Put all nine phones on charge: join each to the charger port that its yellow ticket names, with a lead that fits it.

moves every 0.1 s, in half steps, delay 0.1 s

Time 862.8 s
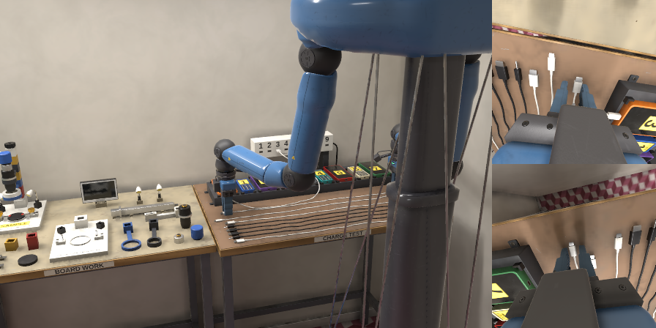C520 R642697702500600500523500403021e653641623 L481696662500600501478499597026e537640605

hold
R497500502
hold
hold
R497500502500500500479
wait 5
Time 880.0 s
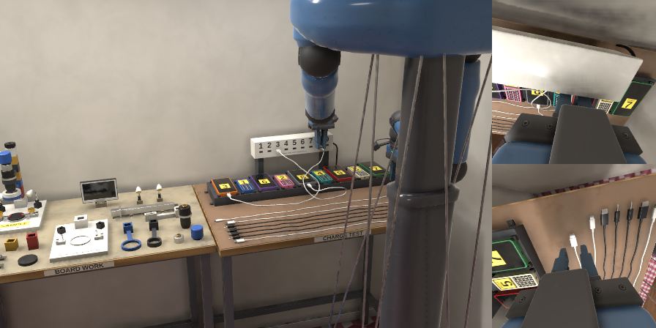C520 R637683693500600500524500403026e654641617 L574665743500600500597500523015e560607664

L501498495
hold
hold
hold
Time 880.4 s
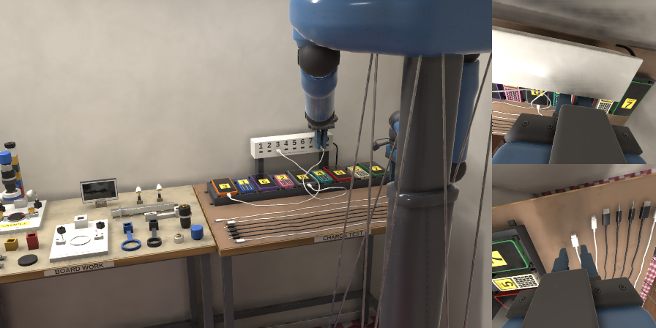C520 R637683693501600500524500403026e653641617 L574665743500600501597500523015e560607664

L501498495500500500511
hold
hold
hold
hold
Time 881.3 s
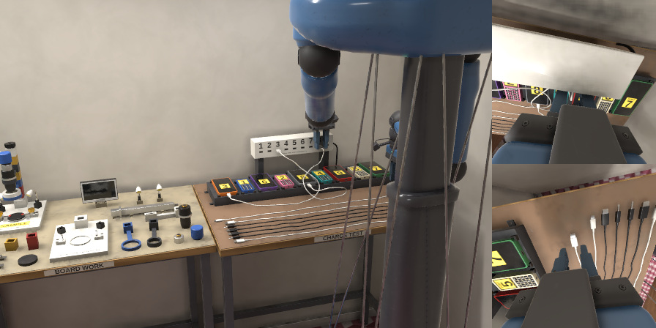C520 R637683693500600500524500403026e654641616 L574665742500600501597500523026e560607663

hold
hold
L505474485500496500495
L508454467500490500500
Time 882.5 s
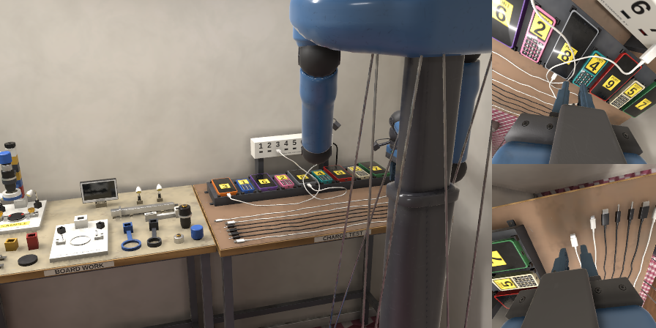C520 R637683693500600500524500403026e654641617 L560666710501600501577499564021e552632634

L407524448498466501500
L409520444498466501500
L412516441498466501500
L411514439500466500500
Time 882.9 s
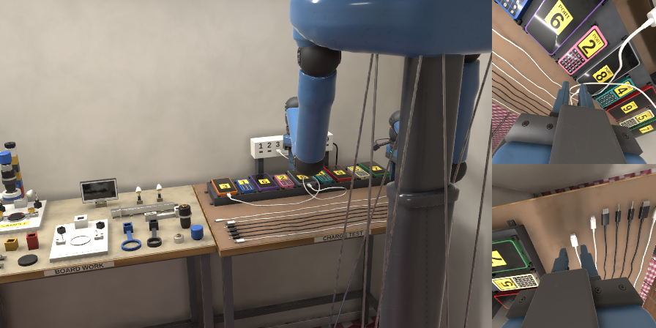C520 R637683693500600500524500403026e654641617 L539671698501600500558500582021e546637622

L412512438500466500500
L412510438498466501500
L414510437499468503500
L414508437499468503500
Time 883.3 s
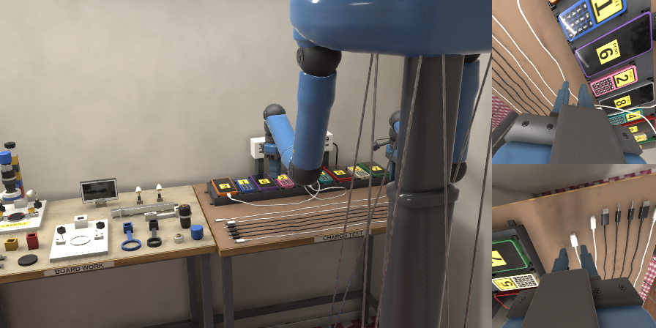C520 R637683693500600500524500403026e654641617 L520673684501600500535500594021e542639612

L415508434500466500500
L415508434500466500500
L415508434498466501500
L414510433498466501500
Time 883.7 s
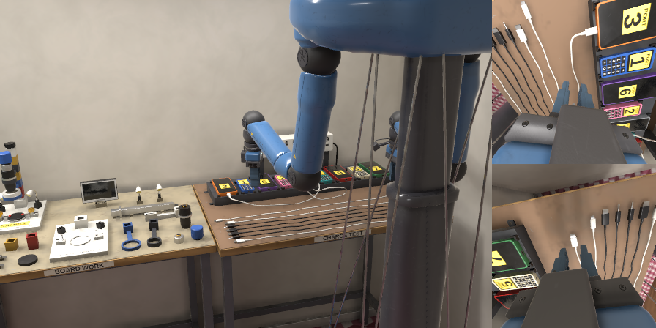C520 R637683693500600500524500403026e654641617 L501675670501600500510500600021e541640605

L415510434498466501500
L415512434498468501500
L417516438499468503500
L422520442499470503500
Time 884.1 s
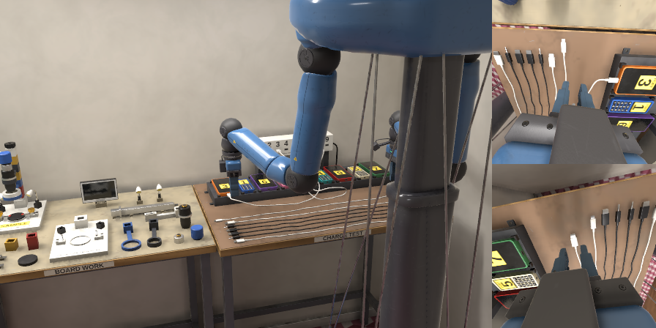C520 R637683693500600500524500403026e654641617 L483678655501600500485500599021e538640603

L439524455498480501500
L457526470498492501500
L479516484
L495504496501500502500
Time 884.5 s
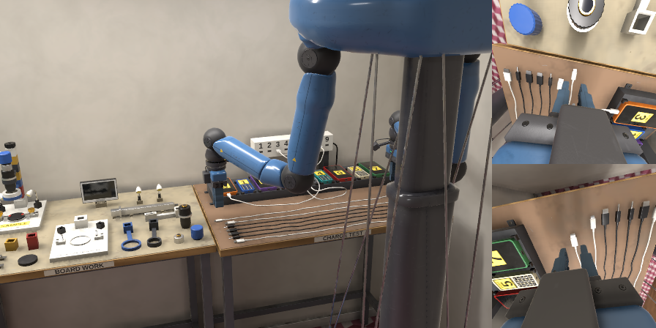C520 R637683693501600500524500403026e654641617 L473683648501600500475500597021e536640602

L500500500
hold
R500504500 L501502502
R492522498500498500500 L509522507498498501500
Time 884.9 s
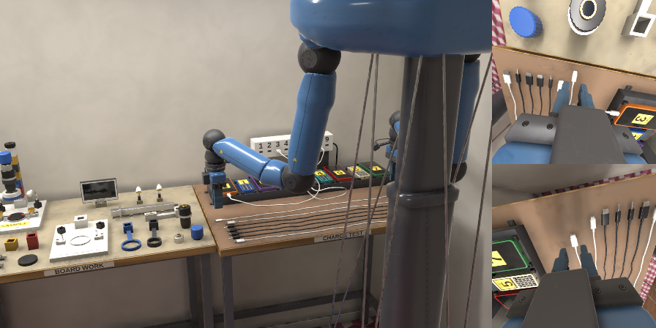C520 R637683693500600500524500403026e654641617 L473683648500600500475500597021e536640602

R485540495499496503500 L515542510
R489546497 L513548506
R496542500 L505542501
R500534500 L500532500
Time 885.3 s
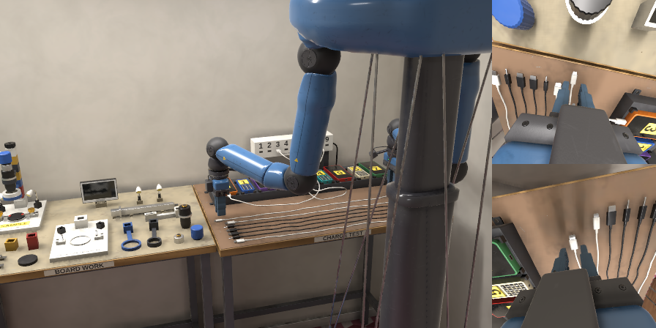C520 R635692692499600500526500403026e654641615 L475692649500600499474501597021e538641601

R500526500 L500526500
R500518500 L500520500
R500512500 L500514500
R500506500 L500506500
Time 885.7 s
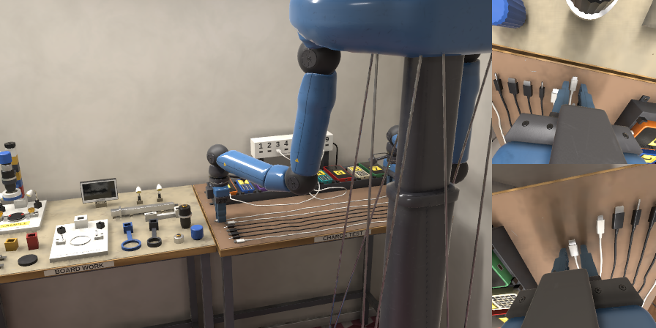C520 R635697692499600500526500403026e654641615 L475697650500600500474500597021e538641601

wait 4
R500500500500500500474 L500500500500500500479
hold
hold
hold
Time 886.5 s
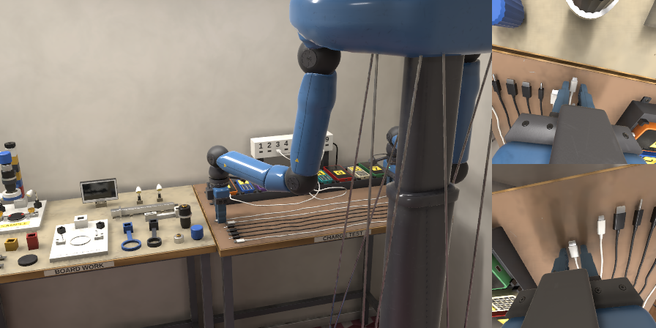C520 R635697692499600500526500403026e654641615 L475697650500600500474500597020e538641601

hold
hold
hold
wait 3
R492472502502496499500 L505474501500504500500
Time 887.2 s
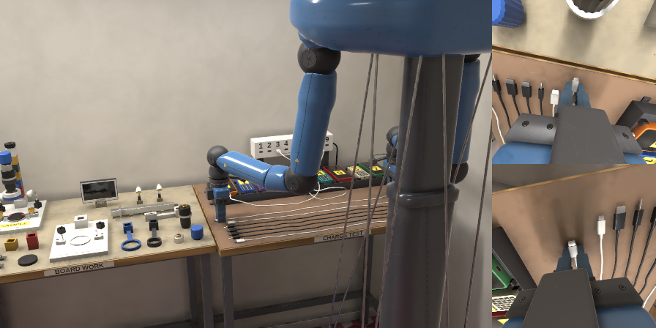C520 R635697692499600500526500403015e654641615 L475697650500600500474500597011e538641601

R481446504502490499500 L512448505500510500500
R468438509500480500500 L519448509500522500500
R456444512497470499500 L525458515500532500500
R446452515497466499500 L530466519499536498500
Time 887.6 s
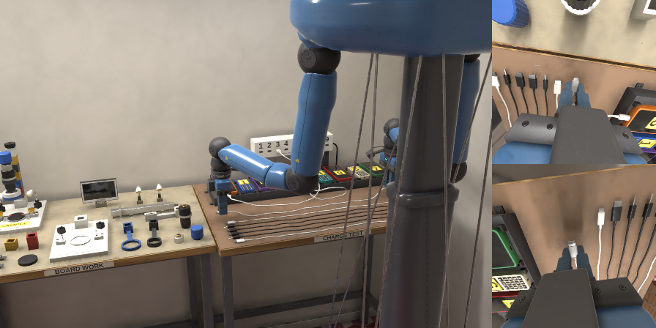C520 R630687694500600501537501407015e653641620 L478688651500600500486500599011e540641601

R441460518500464500500 L533472520499536498500
R437466519501464502500 L536476521500536500500
R435470520501464502500 L538480522500536500500
R435472520500466500500 L541484522500536500500
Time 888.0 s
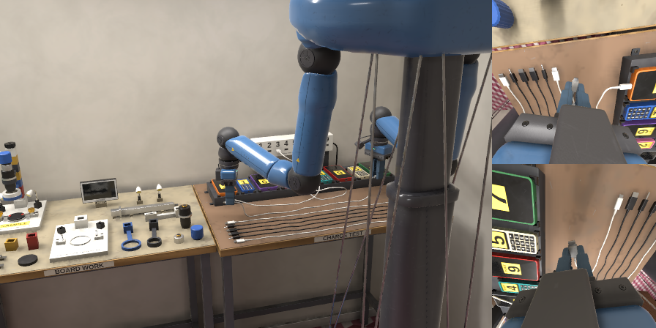C520 R617678698500600500560500420015e648641629 L486682656499600499514501599011e541641600

R433474521500466500500 L542486524502536499500
R432478519498464501500 L542490524501536497500
R431480520498464501500 L542492524499536498500
R432480522500466500500 L542492524500536500500
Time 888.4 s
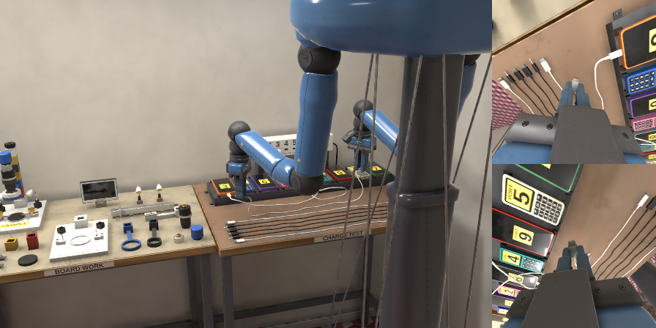C520 R602673702500600500580500440015e640638639 L495679661500600500541500591011e543641600

R432480522501466502500 L540494525500536500500
R433480524501464502500 L541494527502536499500
R434482525500464500500 L541496527502536499500
R434484530500466500500 L541498527500536500500
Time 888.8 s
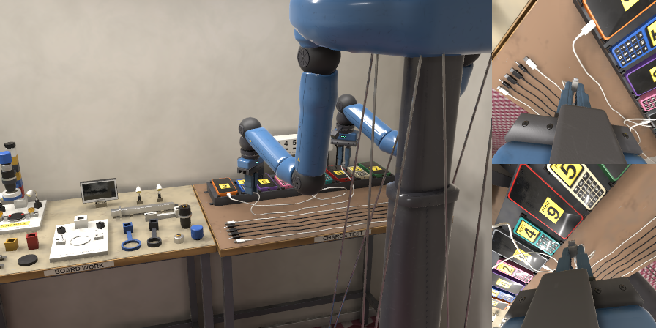C520 R587669708500600500593500463015e631634648 L504678666500600500564500577011e544641600

R435484531501466502500 L542500528499536498500
R438486537501466502500 L541504529499536498500
R440486540500464500500 L539506530500536500500
R443488545500464500500 L534510531502536499500
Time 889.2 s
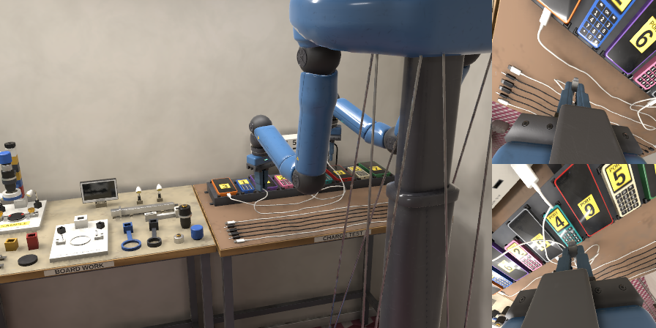C520 R573666715500600500599500489015e621627657 L513679673500600499583501556011e544641603

R445490549501466502500 L531514533502536499500
R451494555501466502500 L526520536502536499500
R458496559501466502500 L520526534500534500500
R471498557501478502500 L512532532500522500500
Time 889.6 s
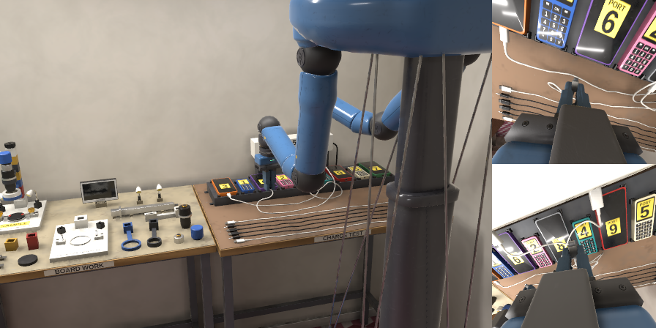C520 R562664727500600500599500516015e612615668 L520682680500600500595500531011e544640606

R481502546501490502500 L506532529500512500500
R491502528 L501520518
hold
R500498500502500499500
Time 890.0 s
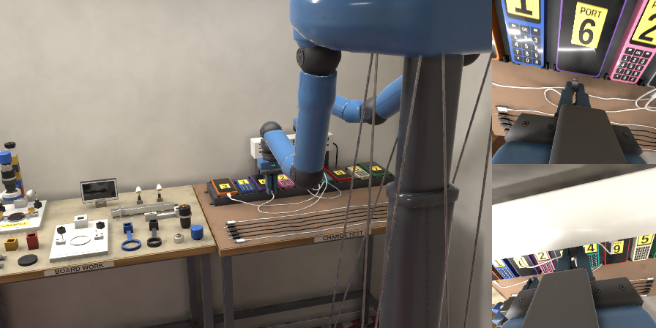C520 R558665735499600500597501523015e609609673 L521688685500600499597500523011e543640609

L501498497
hold
hold
R499500503 L499500505502500499500
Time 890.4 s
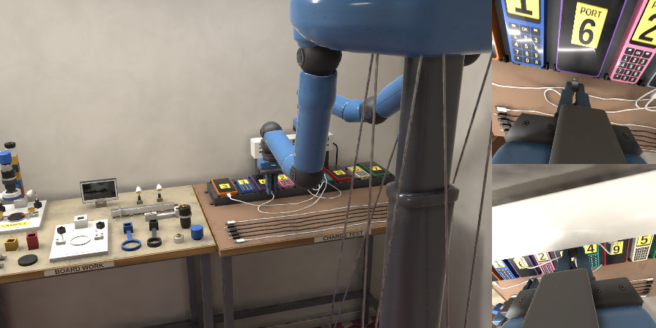C520 R558665735500600501597500523015e609609673 L521688685500600500597500523011e544640609

R497498506497500499500 L499500510
R495498512 L498500513
R497498515500500500500 L496500514
R496498516 L496500514
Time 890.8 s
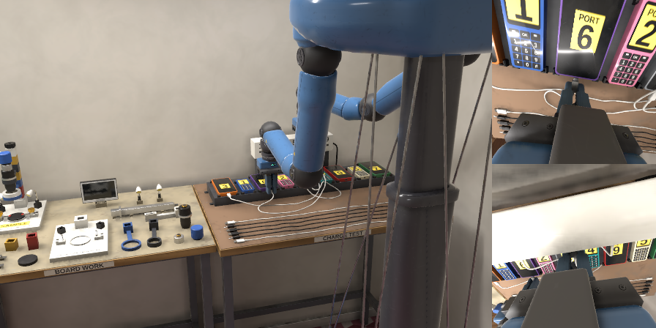C520 R557665737500600499597500523015e607605676 L520688687500600500597500523011e543640611

R495498519503500501500 L496500516
R494498525 L494500522503500501500
R491498528505500501500 L493500527505500501500
R490498534 L492500530
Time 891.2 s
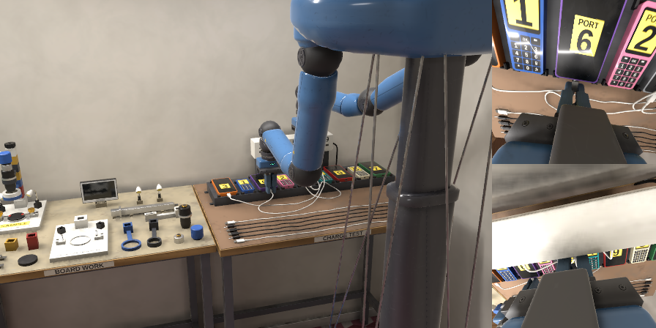C520 R557665738501600499597500524015e606601678 L520688688501600499597500523011e542639613

R490498534506500503500 L492500533
R492498533 L492500530505500501500
hold
hold
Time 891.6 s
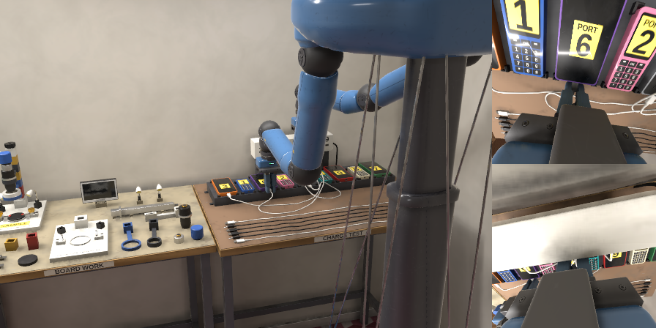C520 R557665739501600499597499524015e605599679 L520688689500600499597500523011e542639615

R493498523 L494500522
R495498515504502502500 L496500514505500501500
R498498508 L499500505503500501500
R499498503 L500500500
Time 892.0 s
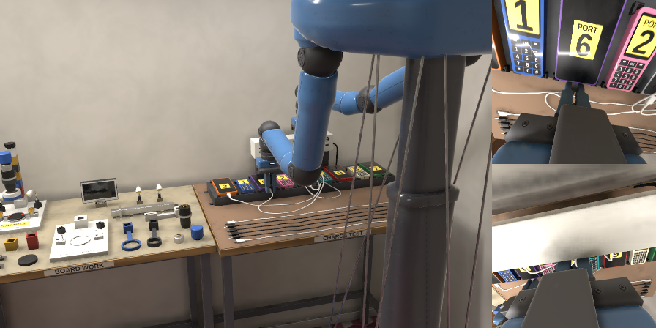C520 R557665739501600499597500524015e606602678 L520688689500600500597500523011e542639613

R500498500503500501500 L501500497
R501498497 L502500496500500500500
hold
R501498497500502500500
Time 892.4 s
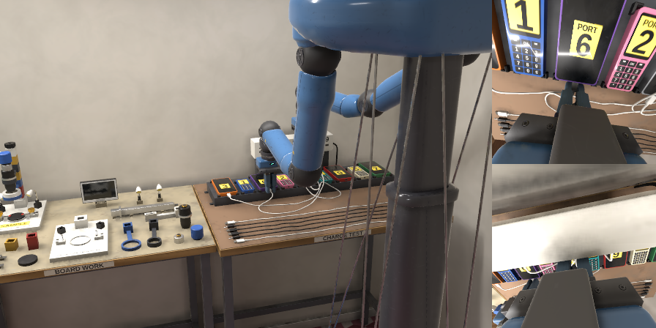C520 R557665739500600500597500524015e607604676 L520688689500600500597500523011e543639612

hold
hold
hold
R501498495500500500511 L500500496500500500510
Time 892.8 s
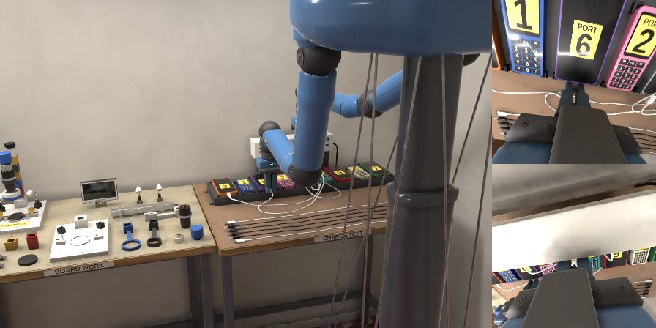C520 R557665739500600500597500523015e607604676 L520688689500600501597500523011e543639612

hold
R501498495
hold
hold
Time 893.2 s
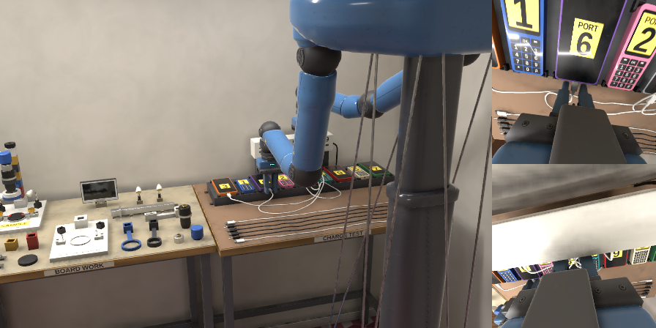C520 R557664738500600500597500523026e607605676 L520688688500600501597500523021e543639612

L500498500
hold
hold
hold
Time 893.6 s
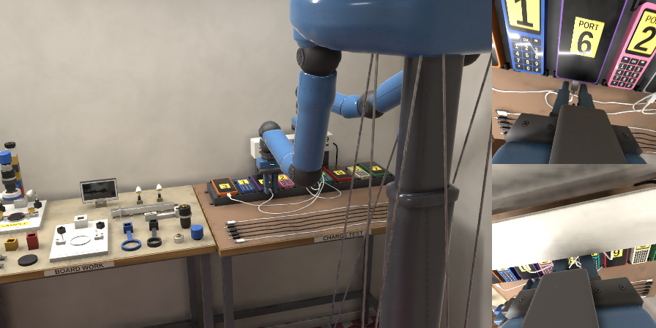C520 R557665738500600500597500523026e607605676 L520688688500600500597500523021e543639612

hold
hold
hold
L502498499
R502498499
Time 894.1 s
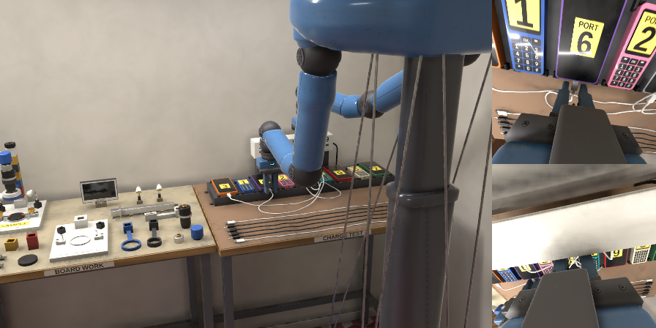C520 R557664738500600500597500523026e607605676 L520688688500600501597500523021e543639612

hold
L500500500
hold
R500486493500502500495 L502486499500498500505
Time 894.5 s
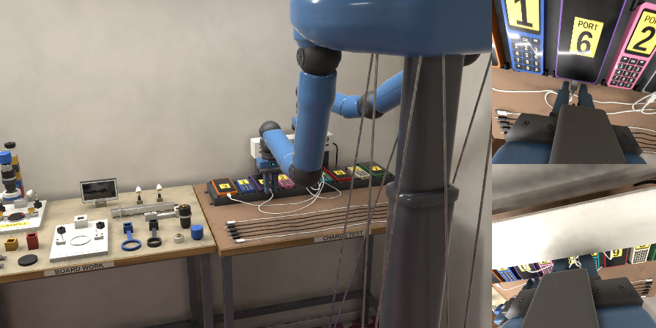C520 R557664738500600500597500523026e607605676 L520688688500600500597500523021e543639612

R503462482500506500500 L501460497500494500500
R511460459500514500500 L497450490500486500500
R518480432500526500500 L489458481500474500500
R528502418499534498500 L482472473500466500500
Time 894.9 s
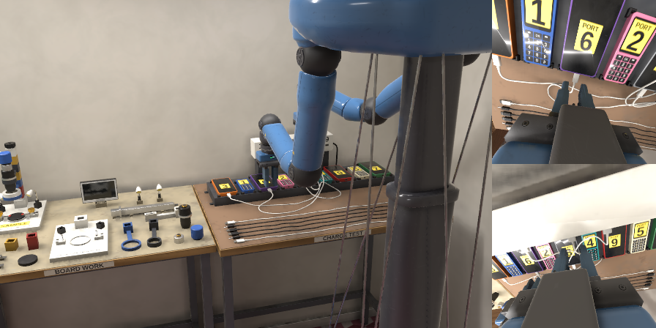C520 R559658730500600500599500512021e610613669 L519679686500600501594500534026e543639611

R538514419499536498500 L476482468500464500500
R552520430498536501500 L471490463499464498500
R565526445498538501500 L471494463499464498500
R576530460499538498500 L472496465500464500500
